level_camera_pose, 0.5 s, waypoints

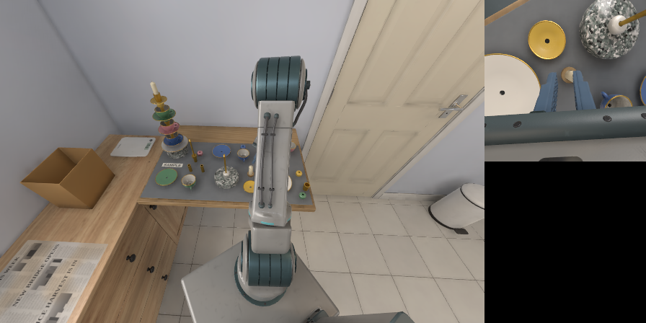R 68 607 546, -37 91 -17, -84 -25 49, 19. Base. Head -31 48. Camera 1553, 0 74 67, 100 0 0
R517652386463591483416475549019 B500500500 E500500

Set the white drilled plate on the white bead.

R558660382445584495416445500019 E501500
